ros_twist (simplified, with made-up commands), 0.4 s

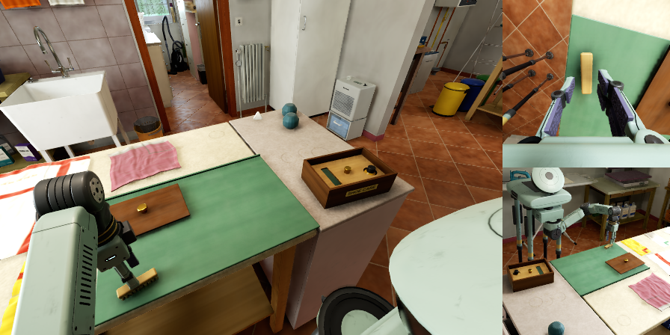R 557 325 77, 0 0 -100, 99 16 0, 39. Base. Camera 204 181 567, 71 -34 -62, -45 -89 -3

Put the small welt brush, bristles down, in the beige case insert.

twist: {linear: {x: 0.003, y: -0.001, z: -0.052}, angular: {x: 0.00, y: 0.00, z: 0.03}}
gripper: {position: 0.039}
cmd_vel: {linear: {x: 0.000, y: 0.000}, angular: {z: 0.000}}
